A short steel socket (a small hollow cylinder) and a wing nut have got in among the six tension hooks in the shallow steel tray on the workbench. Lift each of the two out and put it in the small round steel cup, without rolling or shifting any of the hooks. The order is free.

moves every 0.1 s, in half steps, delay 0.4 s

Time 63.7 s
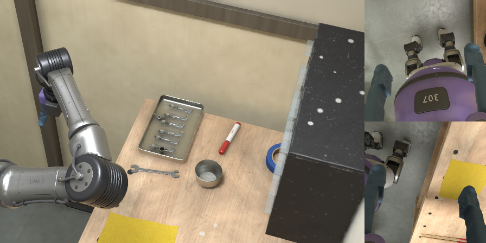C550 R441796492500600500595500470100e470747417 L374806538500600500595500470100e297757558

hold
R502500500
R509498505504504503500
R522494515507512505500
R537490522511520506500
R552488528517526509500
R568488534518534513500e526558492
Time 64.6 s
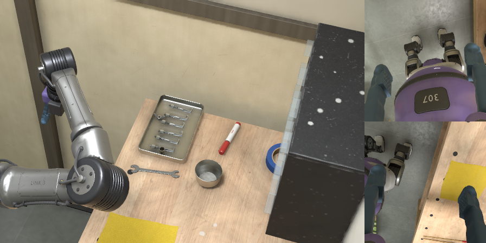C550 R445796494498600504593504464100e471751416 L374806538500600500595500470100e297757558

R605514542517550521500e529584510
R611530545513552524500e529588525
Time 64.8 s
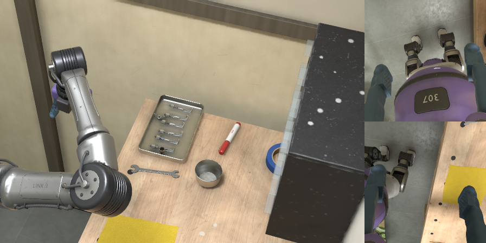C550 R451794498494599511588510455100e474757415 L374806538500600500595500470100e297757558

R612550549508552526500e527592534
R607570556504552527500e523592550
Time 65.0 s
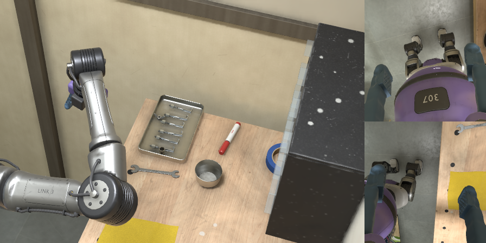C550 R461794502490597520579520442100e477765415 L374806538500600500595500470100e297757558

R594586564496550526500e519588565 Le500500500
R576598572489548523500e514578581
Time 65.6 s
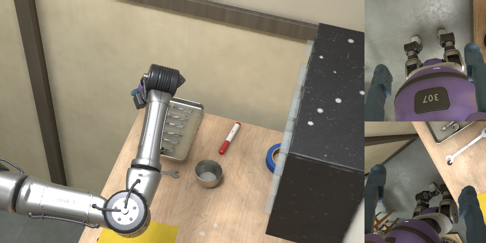C550 R492809517478591535531540414100e484790427 L374806538500600500595500470100e297757558

R500570583474526496500e482512607
R495554576475524492500e479498600
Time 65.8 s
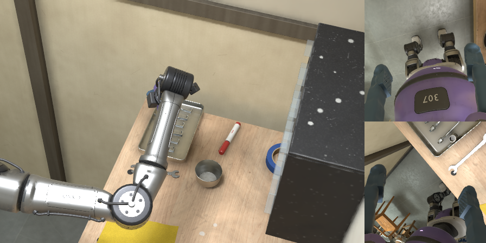C550 R500823528475591532509535407100e485801443 L374806538500600500595500470100e297757558

R494538568476522486500e474492591
R493522558478518483500e471490583
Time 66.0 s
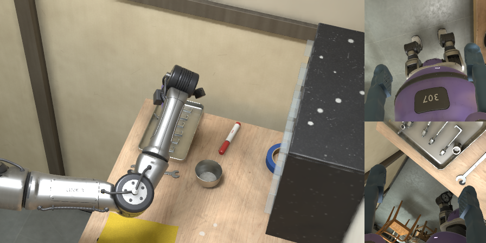C550 R502833538476594526496526403100e483804456 L375806538500600500595500470100e297757558

R495510550483516481500e474482569
R498502540487514482500
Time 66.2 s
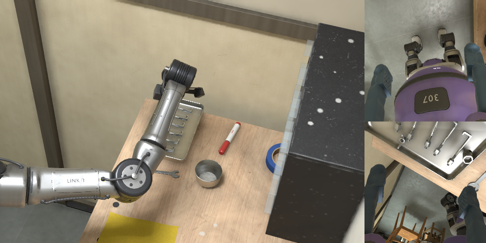C550 R501840547479596518487516402100e481804467 L374806538500600500595500470100e297757558

R500496530490510484500
R499494522492506489500
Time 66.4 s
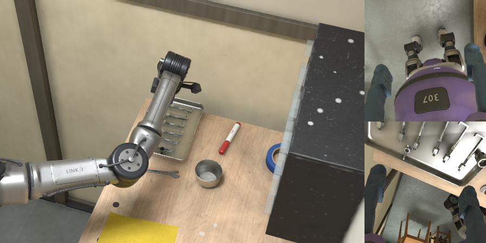C550 R501844552483598512482509402100e479804472 L374806538500600500595500470100e297757558

R500496514495504491500
hold
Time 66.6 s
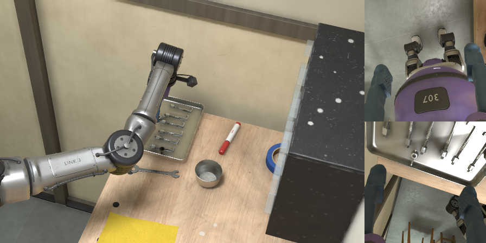C550 R500845557490599506476504403100e476802480 L374806538500600500595500470100e297757558

hold
hold
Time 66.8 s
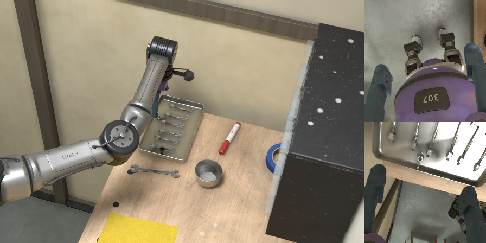C550 R500844562497600501472501404100e473799487 L374806538500600500595500470100e297757558

R500500500
R500500500500500500460
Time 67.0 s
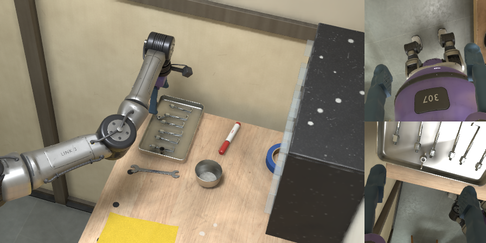C550 R500844563500600500471500404100e472799488 L374806538500600500595500470100e297757558

R500506500499500496460
R500514500497500491460
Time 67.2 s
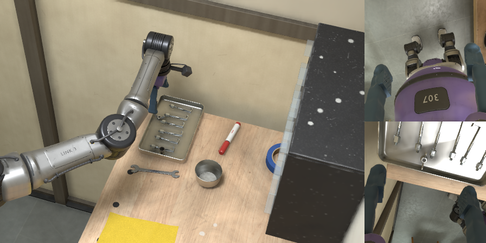C550 R500844563500600500471500404100e472799488 L374806538500600500595500470100e297757558

R502522502496502487500
R502526502494502483460
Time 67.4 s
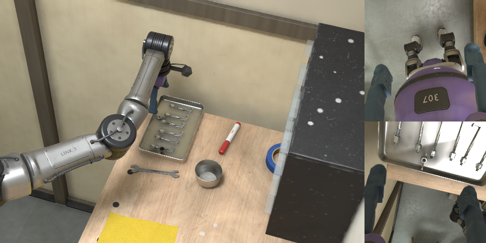C550 R500844563500600500471500404100e472799488 L374806538500600500595500470100e297757558

R502528502495500481460
R502528500495500481460
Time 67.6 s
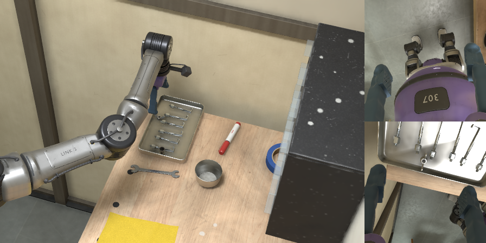C550 R500845563503600499471500404086e472800488 L374806538500600500595500470100e297757558

R502528500494500483461
R502528500494500483500
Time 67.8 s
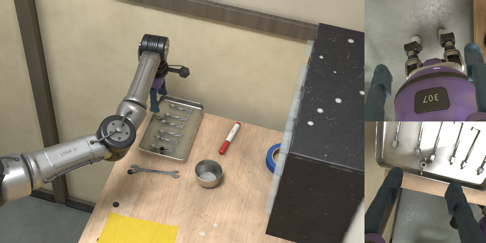C550 R500847563508600498470500405060e472800488 L374806538500600500595500470100e297757558

R502526502495500481500
R502526502495500481500
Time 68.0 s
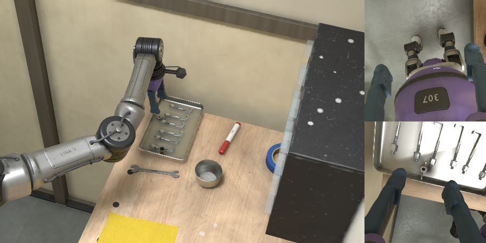C550 R500851563517598495470500405028e472802488 L374806538500600500595500470100e297757558

R502530500496500487500
R500534500
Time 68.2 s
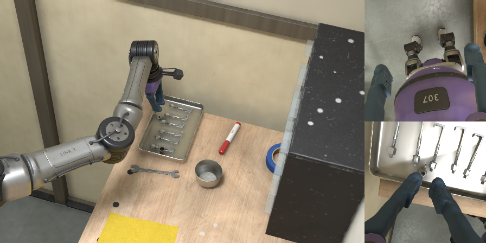C550 R501854563523597493470500405013e471803489 L374806538500600500595500470100e297757558

R500532500498500498500
R500524500
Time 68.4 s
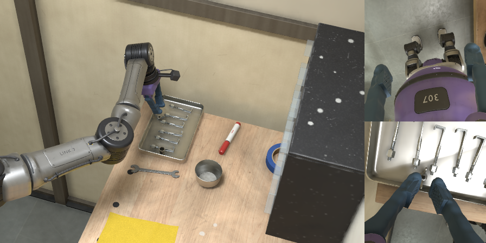C550 R501857563530595491470500405013e470805489 L374806538500600500595500470100e297757558

R500514500
hold
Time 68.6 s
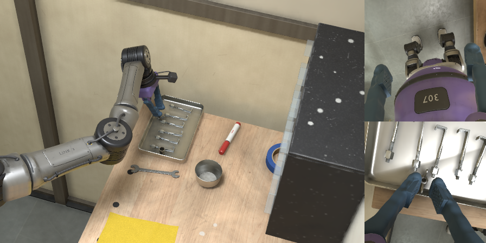C550 R501861563532594490470500405013e470806490 L374806538500600500595500470100e297757558

hold
R500500500500500500487
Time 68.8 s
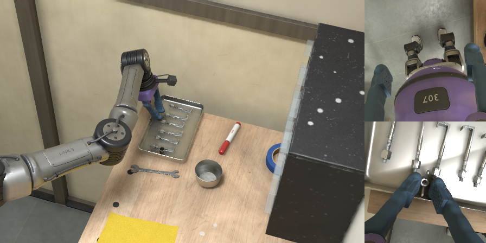C550 R501864563533594490470500405013e469807490 L374806538500600500595500470100e297757558

hold
hold
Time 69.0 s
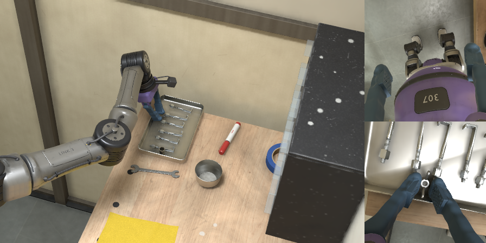C550 R501865563533594490470500405013e469807490 L374806538500600500595500470100e297757558

hold
hold
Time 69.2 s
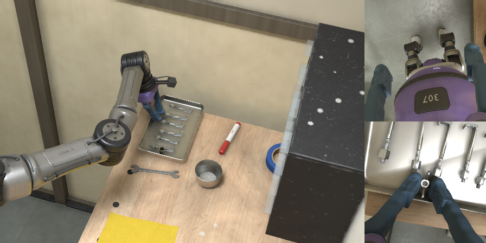C550 R501864563533594490470500405013e469807490 L374806538500600500595500470100e297757558

hold
R500482500
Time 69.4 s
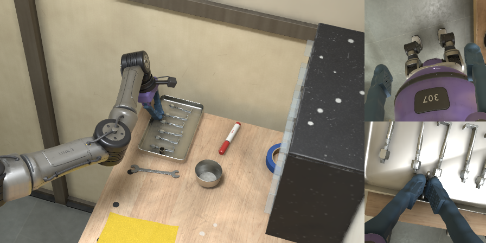C550 R501865563533594489470500405002e469807490 L374806538500600500595500470100e297757558

R500460498502500502500
R508438485501498506500
R521426467501496510500
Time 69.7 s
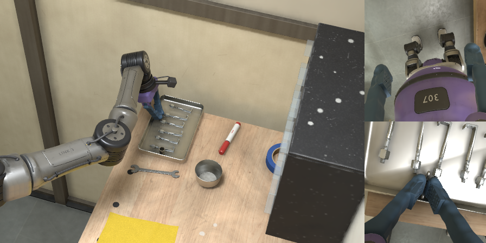C550 R501865563533594489470500405001e469807490 L374806538500600500595500470100e297757558

R535432444502494512500
R545446428504492515500
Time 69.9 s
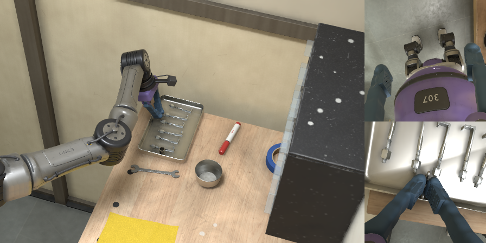C550 R501862563533594490470500405001e469807490 L375806538500600500595500470100e297757558

R553470417504492517500
R558490412502492516500
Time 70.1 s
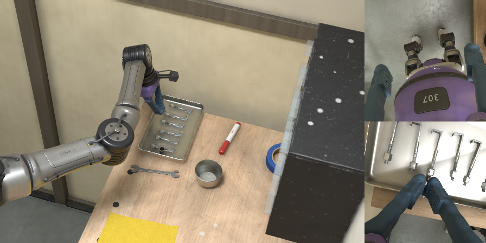C550 R503852560530595491472500404001e473802486 L374806538500600500595500470100e297757558

R558500410502492514500
R558502408502494514500
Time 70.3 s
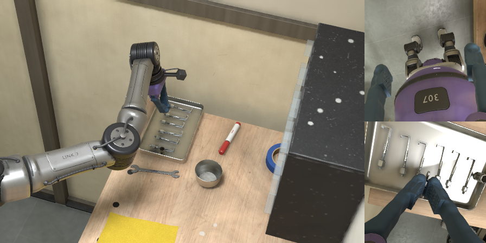C550 R506847554526596493474500403001e475801482 L374806538500600500595500470100e297757558

R558502408502494514500
R558500410504492515500
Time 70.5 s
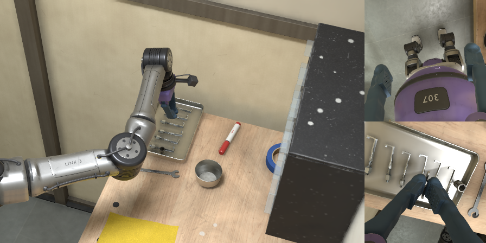C550 R514845543519598495478499402001e481799469 L374806538500600500595500470100e297757558

R558502412504492515500
R555502415502494512500
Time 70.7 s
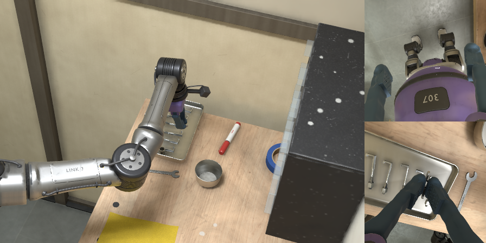C550 R520845532514599496481499402001e484798460 L374806538500600500595500470100e297757558

R545502430501496508500
R531500452501496506500
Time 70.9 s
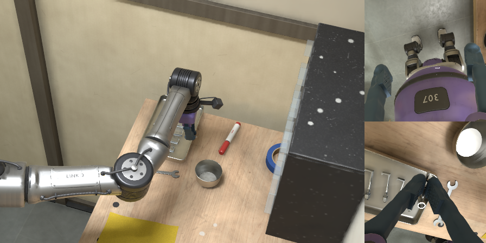C550 R527845522508600498484499401001e485797453 L374806538500600500595500470100e297757558

R516500476
hold
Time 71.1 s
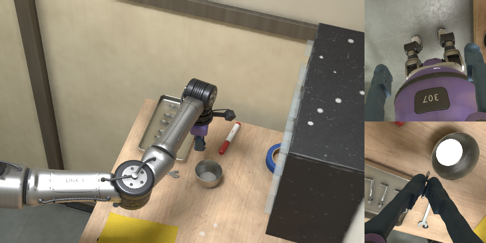C550 R533845513503600499486500401001e485796448 L374806538500600500595500470100e297757558

R500500500
hold
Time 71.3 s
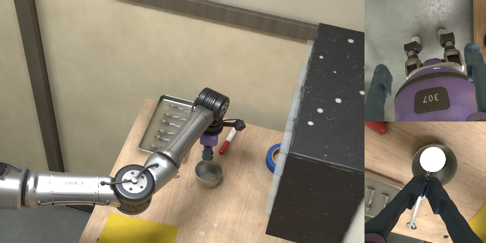C550 R537845507500600500488500401001e486795446 L374806538500600500595500470100e297757558

R500502500
R499516504
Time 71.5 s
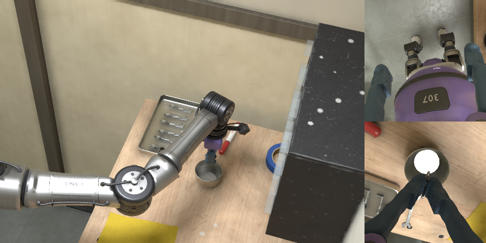C550 R537845506500600500488500401001e486795445 L374806538500600500595500470100e297757558

R497534506
R497548504
R499554504
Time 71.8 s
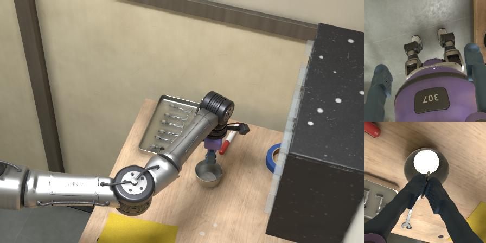C550 R537846506500600500488500401001e486795445 L374806538500600500595500470100e297757558

R500552502
R500544500
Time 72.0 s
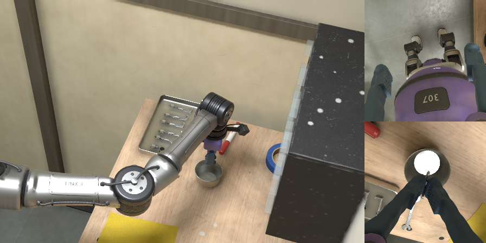C550 R537848507500600500488500401001e486796446 L374806538500600500595500470100e297757558

R500534498
R500524500
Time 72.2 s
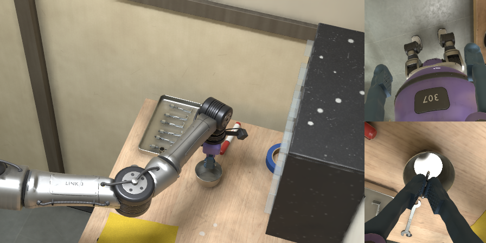C550 R537855507500600500488500401001e485798446 L374806538500600500595500470100e297757558

R500512502
hold
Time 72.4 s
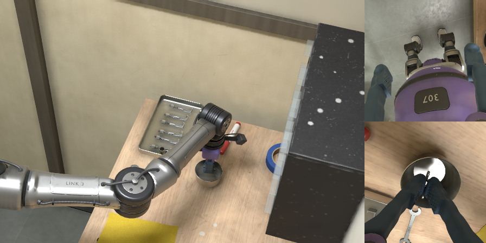C550 R537859507500600500488500401001e485799446 L374806538500600500595500470100e297757558

hold
hold
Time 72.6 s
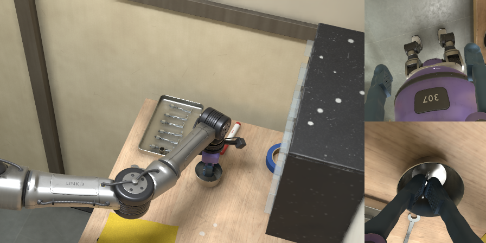C550 R537863507500600500488500401001e485800447 L374806538500600500595500470100e297757558

R500500498500500500510
R500500500500500500507
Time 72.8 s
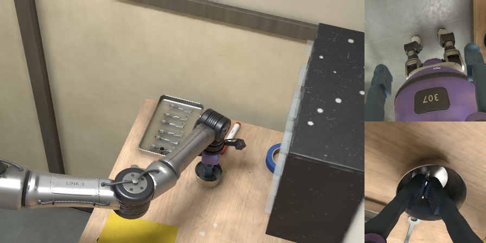C550 R537864508500600500488500401001e485801447 L374806538500600500595500470100e297757558

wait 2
R500486500
R500464500
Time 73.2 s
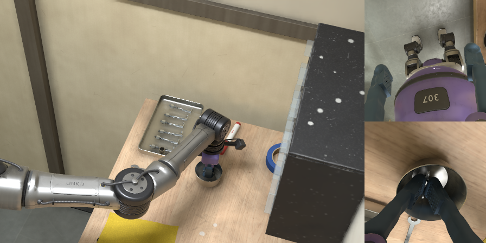C550 R537864507500600500488500401003e485801447 L374806538500600500595500470100e297757558

R496446501500510500500
R491438505500530500500
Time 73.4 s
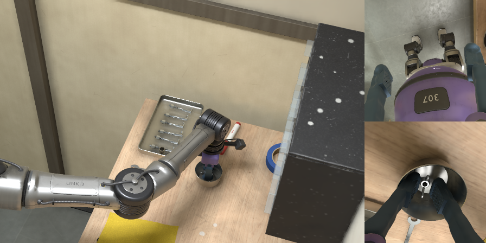C550 R537863507500600500488500401013e485801447 L374806538500600500595500470100e297757558

R484444510500546500537
R476456515500556502500
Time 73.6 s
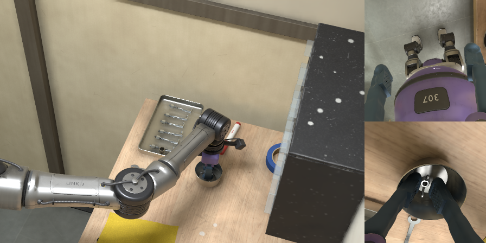C550 R537861508500600500488500401013e485799446 L375806538500600500595500470100e297757558

R469468520500562502500
R464478523500564500500
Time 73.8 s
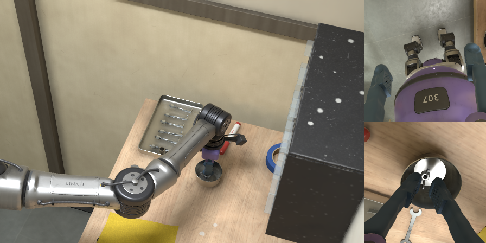C550 R536855508500600500482500402013e485798446 L374806538500600500595500470100e297757558

R457488528500564500500
R453496529500564500500
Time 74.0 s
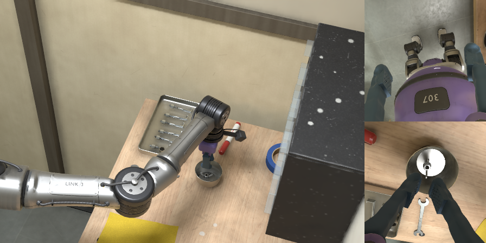C550 R534849509500600500463500407013e485797445 L374806538500600500595500470100e297757558

R451500531500564502500
R451500531500564502500
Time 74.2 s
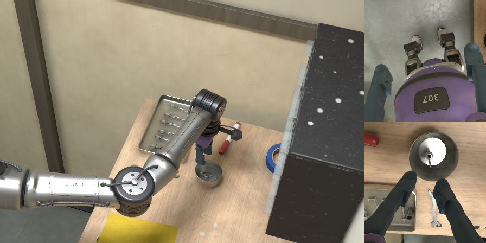C550 R531846511500600500442500419049e486796445 L374806538500600500595500470100e297757558

R451500533500564500500
R451500533500564500500
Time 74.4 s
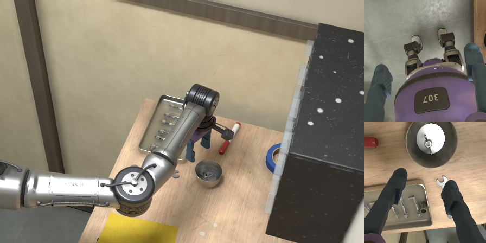C550 R526845515500600500424500435050e486797445 L374806538500600500595500470100e297757558

R451502531500564500500
R453502531500564500500
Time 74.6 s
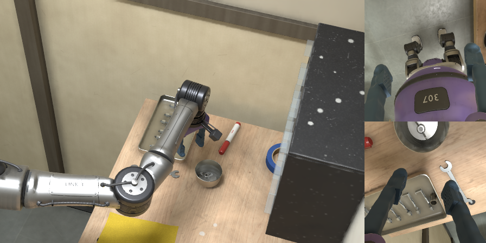C550 R520845518500600500411500455050e485797446 L374806538500600500595500470100e297757558

R457500528502556500500e500500514
R468500522502542502500e500496512
